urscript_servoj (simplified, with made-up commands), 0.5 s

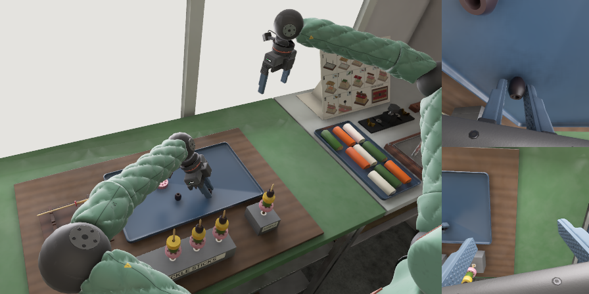R joints 131 50 -112 95 -64 98 -138, 763 -337 1197, 0 0 -100, 0 -100 0, 110. L joints 109 27 -115 98 137 -67 93, 708 -32 911, -39 -32 -86, 63 -78 0, 24. Torso joints 542. Base. Camera 208 533 1809, 48 -56 -67, -68 -72 12
right: servoj([2.2840, 0.8795, -1.9525, 1.6622, -1.1248, 1.7135, -2.4125])
right: rq_move(0)
left: servoj([1.9025, 0.4680, -2.0022, 1.7146, 2.3838, -1.1775, 1.6225])
left: rq_move(199)
set_torso([0.542])
set_base([0.000, 0.000, 0.0000])

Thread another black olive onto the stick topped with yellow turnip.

left: servoj([1.9031, 0.4662, -2.0027, 1.7130, 2.3812, -1.1788, 1.6240])
left: rq_move(212)
set_base([0.000, 0.000, 0.0004])
